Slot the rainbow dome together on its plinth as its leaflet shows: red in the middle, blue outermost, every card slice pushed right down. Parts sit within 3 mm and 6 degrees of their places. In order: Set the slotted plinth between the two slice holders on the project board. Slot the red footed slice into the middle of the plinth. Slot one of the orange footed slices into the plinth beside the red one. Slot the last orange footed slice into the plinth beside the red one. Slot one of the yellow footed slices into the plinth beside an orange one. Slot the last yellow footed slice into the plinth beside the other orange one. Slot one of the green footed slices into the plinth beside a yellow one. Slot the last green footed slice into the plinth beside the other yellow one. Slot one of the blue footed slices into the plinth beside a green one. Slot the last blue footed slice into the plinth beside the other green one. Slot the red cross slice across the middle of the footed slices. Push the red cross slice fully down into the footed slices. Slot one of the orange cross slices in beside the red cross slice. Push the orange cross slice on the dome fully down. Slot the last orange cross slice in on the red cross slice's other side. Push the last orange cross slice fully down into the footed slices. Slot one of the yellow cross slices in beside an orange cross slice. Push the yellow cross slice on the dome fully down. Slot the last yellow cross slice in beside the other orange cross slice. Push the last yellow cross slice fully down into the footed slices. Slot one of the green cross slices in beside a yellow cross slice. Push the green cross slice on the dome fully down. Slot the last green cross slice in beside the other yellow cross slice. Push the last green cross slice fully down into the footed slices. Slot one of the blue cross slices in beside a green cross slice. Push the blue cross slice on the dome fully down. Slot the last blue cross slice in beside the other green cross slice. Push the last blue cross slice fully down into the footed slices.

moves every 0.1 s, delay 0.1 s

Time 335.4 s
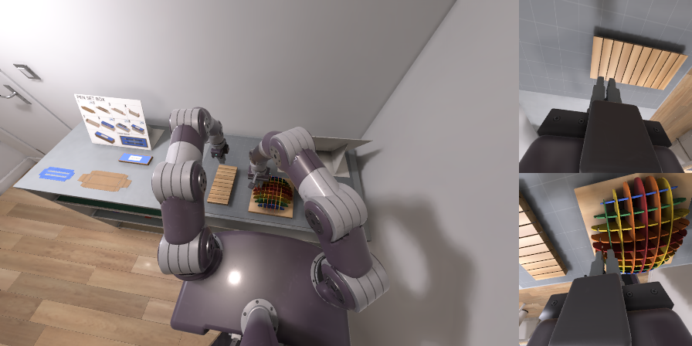C557 R497690355500600500599500484009e517579316 L450686388500600500485500401008e453580338

R501507499
hold
hold
R501501498
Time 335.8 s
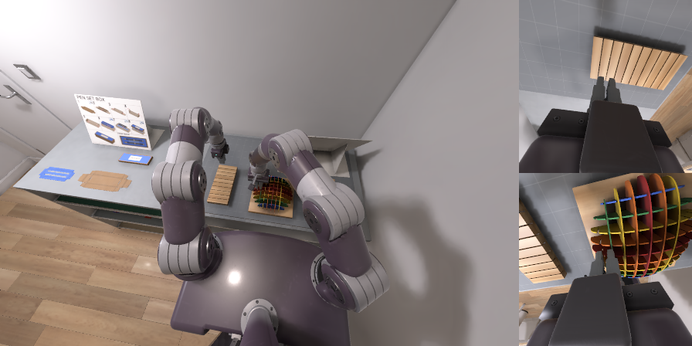C557 R497694355500600500599500484009e517581317 L450686388500600500485500401008e453580338

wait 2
R501493498
R503486498500499501500
R511485498500493501500
R523490497500486500500
